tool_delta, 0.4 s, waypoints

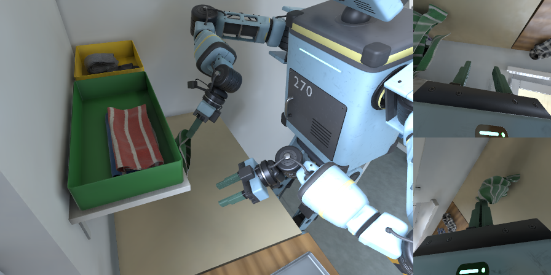R -45 516 623, -53 81 -27, 18 41 89, 2. L 53 577 432, -82 56 -6, 8 1 -100, 49. Base. Camera 1553, 1 65 76, 100 -1 0

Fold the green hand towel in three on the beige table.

R513480461499504473498 L497477489507497505500 B500500500
